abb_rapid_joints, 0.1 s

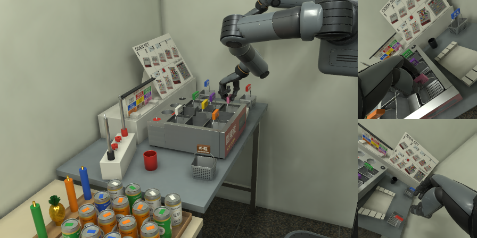R joints 5 83 1 121 66 -68 35, 544 -388 414, 0 -1 -100, 100 0 0, 27, tips 17 25 124, 25 68 124, 6 69 125, -13 40 66. L joints 84 17 -108 93 40 -67 118, 526 -115 179, 0 0 -100, -100 -3 0, 8, tips 17 -34 123, 25 -59 124, 6 -59 124, -13 -42 57. Torso joints 786. Base. Camera -37 1277 741, 47 -78 -40, -87 -50 -5
T_ROB_R: MoveAbsJ [5.1,82.5,1.3,121.1,66.2,-68.4,34.7], vmax, fine, tool0;
T_ROB_R: g_MoveTo 27.1;
T_ROB_R: Set_thumb [17.1,24.8,123.5];
T_ROB_R: Set_index [25.5,68.5,124.4];
T_ROB_R: Set_middle [5.6,68.5,124.7];
T_ROB_R: Set_ring [-13.1,40.2,66.5];
T_ROB_L: MoveAbsJ [83.7,17.4,-108.4,93.4,39.9,-67.4,118.5], vmax, fine, tool0;
T_ROB_L: g_MoveTo 8.0;
T_ROB_L: Set_thumb [16.6,-34.4,123.3];
T_ROB_L: Set_index [24.6,-59.2,124.2];
T_ROB_L: Set_middle [5.6,-58.6,124.5];
T_ROB_L: Set_ring [-13.5,-42.0,57.2];
Set_torso [786.3];
Set_base [0.0,0.0,0.0];

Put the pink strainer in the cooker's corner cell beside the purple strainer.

T_ROB_R: Set_thumb [17.1,24.7,123.6];
T_ROB_R: Set_index [25.4,68.4,124.4];
T_ROB_R: Set_middle [5.6,69.3,124.6];
T_ROB_R: Set_ring [-13.2,40.1,66.6];
T_ROB_L: g_MoveTo 8.9;
T_ROB_L: Set_thumb [16.6,-33.2,123.4];
T_ROB_L: Set_index [24.6,-60.4,124.3];
T_ROB_L: Set_middle [5.6,-59.7,124.6];
T_ROB_L: Set_ring [-13.2,-41.2,57.6];
Set_base [0.2,0.0,0.0];
